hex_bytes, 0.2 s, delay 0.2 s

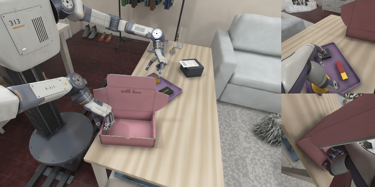R -125 580 414, 2 94 -34, 100 1 8, 10, tips 16 33 124, 21 59 125, 4 57 125, -12 55 122, -28 55 109. L 106 541 776, -41 85 -34, -64 0 77, 60, tips 15 4 124, 16 -97 125, 6 -44 74, -10 -40 66, -22 -39 59. Base. Camera 638, 4 68 74, 100 -6 0

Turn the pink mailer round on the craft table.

800800800800800800AE880080F8018008008008008008007FF82780080A80D7F7800800800800800800617800800800800800800800800800800800800800800800800800800
